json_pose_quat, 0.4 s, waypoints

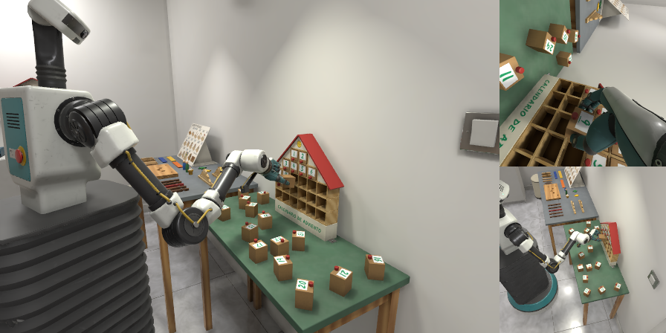R 611 -382 187, 69 -50 -53, 58 81 -1, 40, tips 15 19 124, 24 74 125, 6 74 125, -10 42 56, -22 42 51. Base. Camera -318 -856 506, 80 54 -24, 56 -83 -2
{"arm": {"position": [0.611, -0.382, 0.187], "rotation": [0.462, 0.266, 0.832, -0.153], "gripper": 0.040, "thumb": [0.015, 0.019, 0.124], "index": [0.024, 0.074, 0.125], "middle": [0.006, 0.074, 0.125], "ring": [-0.010, 0.042, 0.056], "little": [-0.022, 0.042, 0.051]}, "base": [0.000, 0.000, 0.000]}

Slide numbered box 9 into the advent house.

{"arm": {"position": [0.613, -0.381, 0.189], "rotation": [0.453, 0.257, 0.840, -0.153], "gripper": 0.025, "thumb": [0.017, 0.035, 0.121], "index": [0.022, 0.065, 0.123], "middle": [0.006, 0.066, 0.123], "ring": [-0.011, 0.042, 0.057], "little": [-0.021, 0.041, 0.052]}}
